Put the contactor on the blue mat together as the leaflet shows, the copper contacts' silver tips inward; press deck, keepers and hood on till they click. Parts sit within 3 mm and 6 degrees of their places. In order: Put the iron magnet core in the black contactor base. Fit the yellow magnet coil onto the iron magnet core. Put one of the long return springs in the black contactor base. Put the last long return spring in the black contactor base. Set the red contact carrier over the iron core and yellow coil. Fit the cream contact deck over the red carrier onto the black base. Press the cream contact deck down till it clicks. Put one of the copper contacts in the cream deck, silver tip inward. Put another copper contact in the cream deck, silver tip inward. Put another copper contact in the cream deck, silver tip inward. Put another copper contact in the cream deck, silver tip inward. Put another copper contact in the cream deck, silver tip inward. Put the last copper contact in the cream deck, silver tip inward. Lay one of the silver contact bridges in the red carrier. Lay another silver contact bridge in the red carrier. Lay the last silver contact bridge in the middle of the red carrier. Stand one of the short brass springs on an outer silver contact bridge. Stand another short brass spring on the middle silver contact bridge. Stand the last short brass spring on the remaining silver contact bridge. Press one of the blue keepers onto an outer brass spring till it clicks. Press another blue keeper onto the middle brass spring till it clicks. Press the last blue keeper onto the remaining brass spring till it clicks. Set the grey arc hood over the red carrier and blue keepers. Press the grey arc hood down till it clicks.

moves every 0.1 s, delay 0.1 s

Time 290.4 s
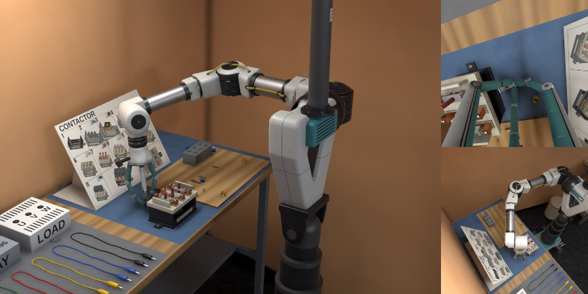C525 R442758700507600495474506596005t500490698i504503699m491505698e514667746

R500462499500502501500
R503453497500504501500
R511451495500506500500
R519455492500506499500
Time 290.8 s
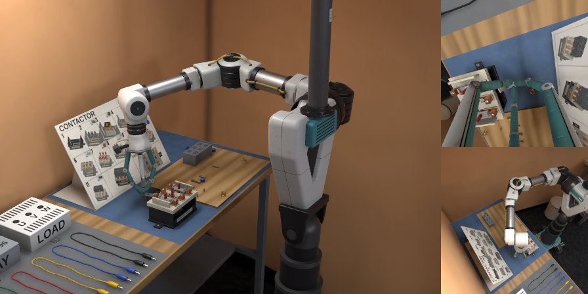C525 R443743700506600495477506597005t500490698i504503699m491505698e515658748

R531463488500506499500
R539472486500507500500
R542482485500507500500
R538490486500507499500
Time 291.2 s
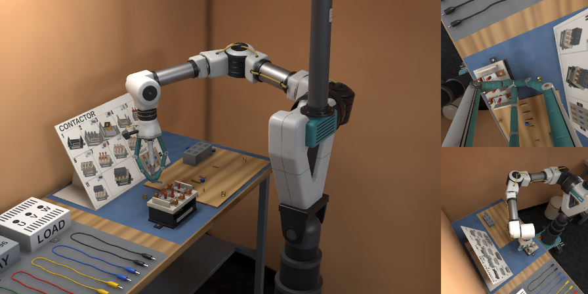C525 R452734697505600495484506599005t500490698i504503699m491505698e519653751

R528501489500507499500i489491494
R517509492500507499500
R509509496500505499500
hold
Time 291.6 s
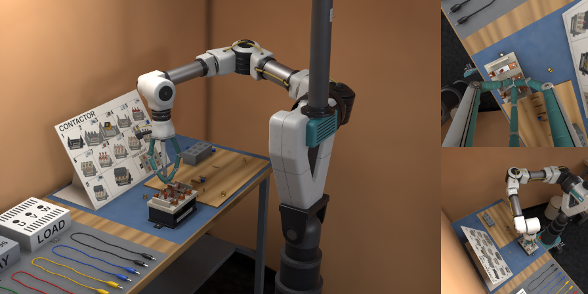C525 R462734693505600494492506600005t500489698i505502699m491505698e524651756

R501501498m512495496
hold
hold
hold
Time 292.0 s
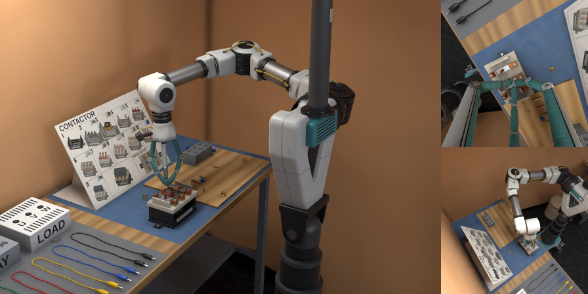C525 R462735693506600494493506600005t500489698i505502699m491505699e524652756

R500500499501501499500
R500501499502502499500e497497497
R500502499502502499500e497497497
R500503499
R500504499
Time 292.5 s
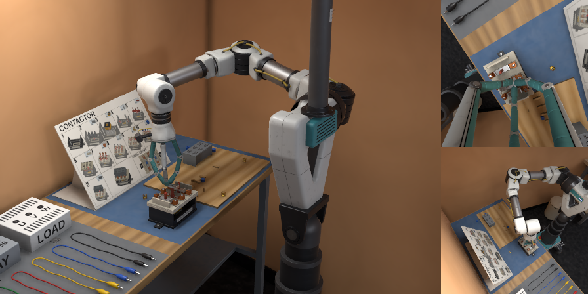C525 R462736693507600496495505600005t500489698i505502699m491505699e523651755

R500504499
R500503499
hold
hold
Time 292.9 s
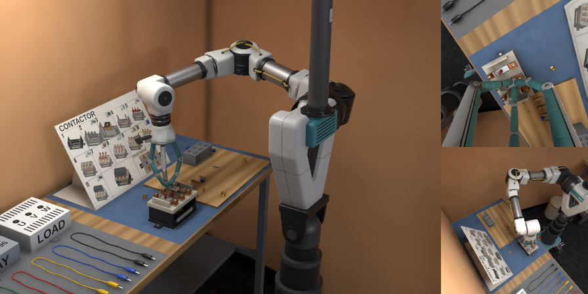C525 R462737694507600496495505600005t500489698i505502699m491505699e523652755

hold
R500503499
R500507498
R500510499
R500509498
